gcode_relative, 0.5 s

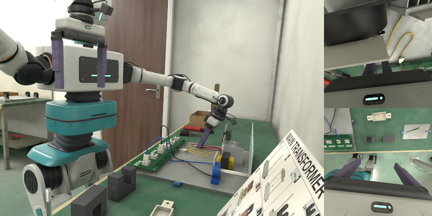R 304 -215 330, 0 0 -100, 0 -100 0, 128. L 424 416 20, -41 -5 -91, 13 -99 0, 20. Base. Camera 830 -628 364, -52 84 -15, 85 53 4

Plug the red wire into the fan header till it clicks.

T2 G91 G1 X-6.8 Y-10.8 Z42.9 A-3.8 B-5.3 C-4.2 S0.0
